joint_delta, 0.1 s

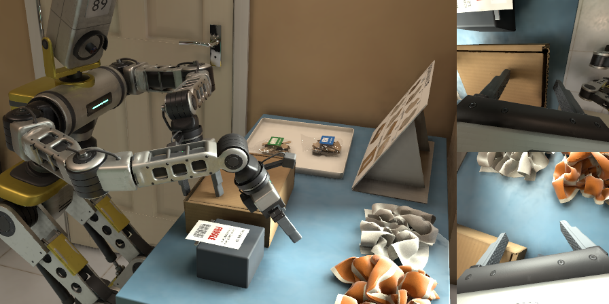R joints 89 29 -74 53 -94 67 -12, 688 -200 86, 48 31 -82, 54 -84 0, 100. L joints 100 -11 -86 66 -96 90 -23, 468 -140 85, 27 -5 -96, -95 17 -27, 84. Torso joints 229. Base. Camera 930 -1189 717, -32 85 -42, 93 36 1

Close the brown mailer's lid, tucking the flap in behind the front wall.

R500498500496501500498500 L492491494454496490464500 B500500500
